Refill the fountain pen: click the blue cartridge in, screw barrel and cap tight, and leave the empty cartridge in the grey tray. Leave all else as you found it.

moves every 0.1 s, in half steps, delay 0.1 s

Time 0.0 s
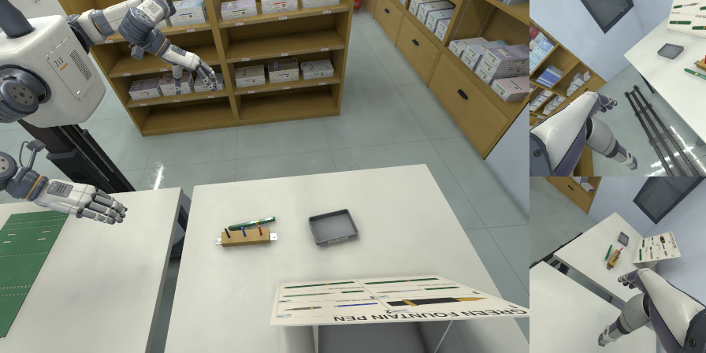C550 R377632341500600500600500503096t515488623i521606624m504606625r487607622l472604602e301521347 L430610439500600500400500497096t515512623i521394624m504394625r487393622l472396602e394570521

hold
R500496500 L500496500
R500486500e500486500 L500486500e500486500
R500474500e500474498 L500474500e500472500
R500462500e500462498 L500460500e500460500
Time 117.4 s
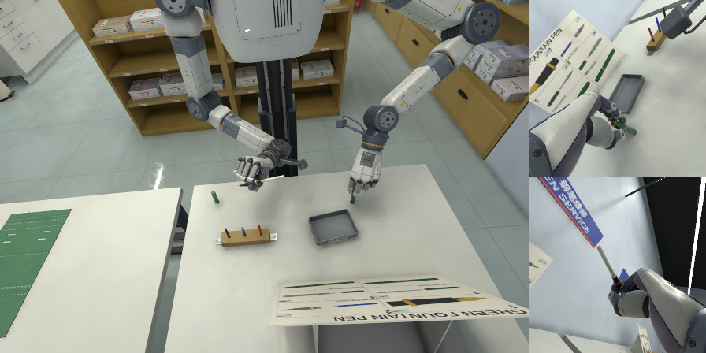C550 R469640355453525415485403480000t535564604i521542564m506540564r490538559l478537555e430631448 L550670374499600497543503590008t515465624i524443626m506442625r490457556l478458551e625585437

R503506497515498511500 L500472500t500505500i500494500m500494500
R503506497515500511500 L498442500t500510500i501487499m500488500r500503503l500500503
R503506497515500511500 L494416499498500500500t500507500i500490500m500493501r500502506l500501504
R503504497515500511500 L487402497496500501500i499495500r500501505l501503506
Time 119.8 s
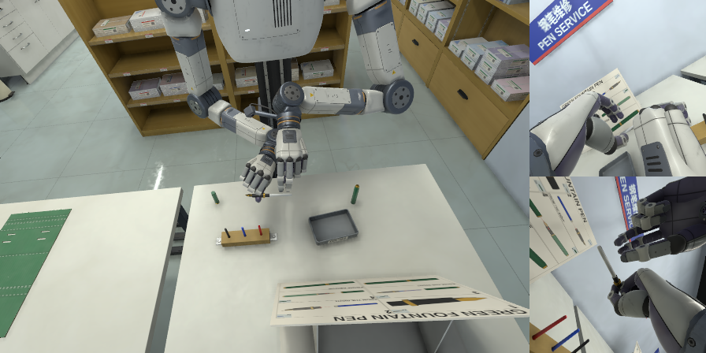C550 R472646353444544430513421440000t535565604i521542563m506540564r490538559l478537555e430630453 L496635357491590458495542591028t515475624i523432626m506431626r490460566l479461560e578621420

hold
hold
L497514495500496502500
L495526489500494502500
Rt495515478 L495532487
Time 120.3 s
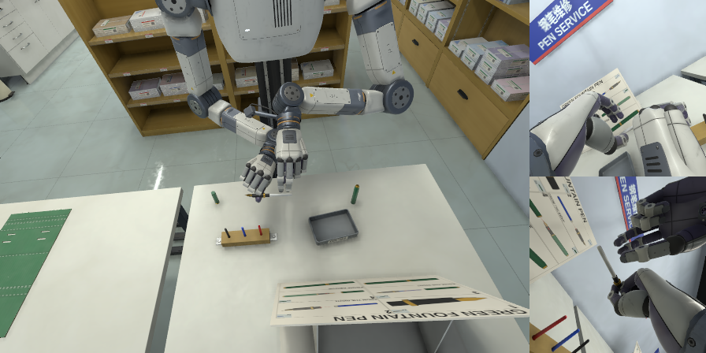C550 R472646353444544430513421440000t535565604i521542563m506540564r490538559l478537555e430630453 L496635356491590458493542591028t515475624i523432626m506431626r490460566l479461560e578621421

L497530486
L500520490
hold
R500500500
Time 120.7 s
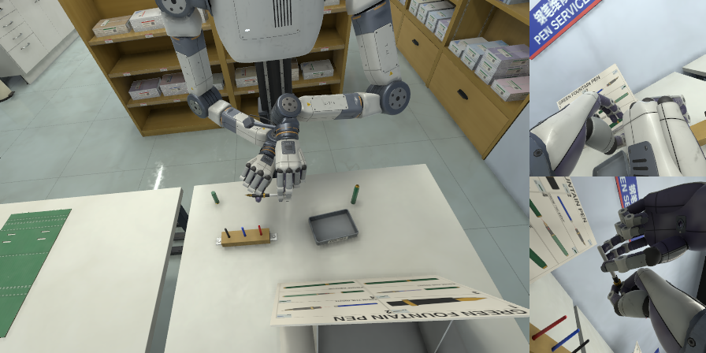C550 R472646353444544430513421440000t535565604i521542563m506540564r490538559l478537555e430630453 L495641354492590458492542590028t515475624i523432626m506431626r490460566l479461560e576622421

hold
Rt495516478
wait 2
L500498502
Rt496516479i499499500
hold
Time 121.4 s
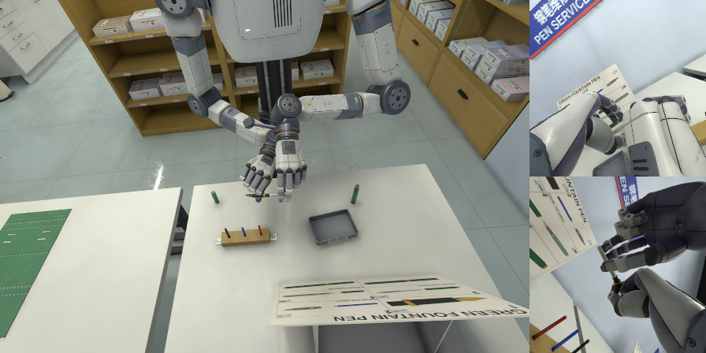C550 R472646353444544430513421440000t535565604i521542563m506540564r490538559l478537555e430630453 L495641354492590457492542590028t515475624i523432626m506431626r490460566l479461560e576622421

hold
Rt495516479i499500500
hold
Lt500495500i500506500m501506500
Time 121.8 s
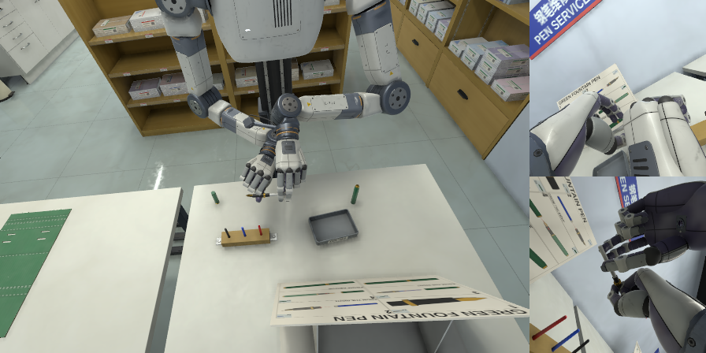C550 R472646353444544430513421440000t535565603i520541564m506540564r490538559l478537555e430630453 L495641354492590458492542590028t515475624i523432626m506431626r490460566l479461560e576622421

hold
Lt500495500i500506500m500506500
Ri500501500 Lt500496500i500506500m500506500
Lt500496500i500506500m500506500
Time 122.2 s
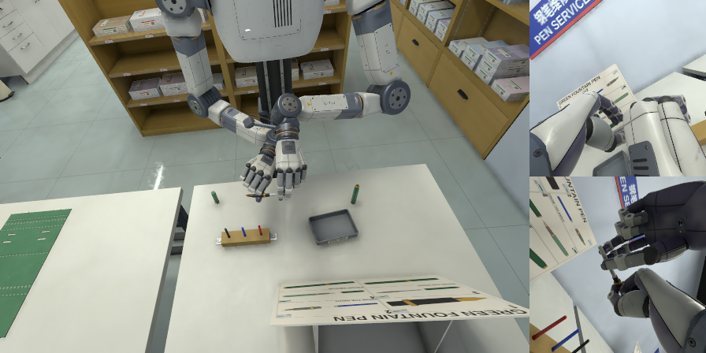C550 R472646353444544430513421440000t535565603i520541564m506540564r490538559l478537555e430630453 L495641354492590458492542590017t515470624i524438626m506438626r490460566l479461560e576622421

Lt500496500i500507500m500506500
Ri499500500 Lt500495500i500507500m500506500
Rt495515480 Lt500495500i500507500m500506500
Lt500497500i500504499m500505499
